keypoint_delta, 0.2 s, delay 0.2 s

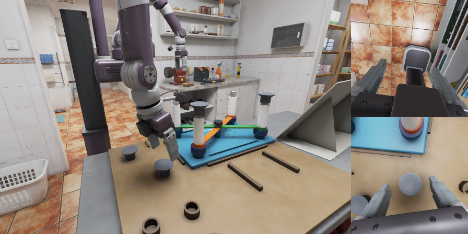R -39 242 424, 20 96 18, 67 1 -74, 80. L 37 54 1194, 0 100 0, 43 0 -90, 94. Base. Camera 1192, -1 32 95, 100 2 0

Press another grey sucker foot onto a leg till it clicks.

R498521498497500499499500501 L500500500 B500500500
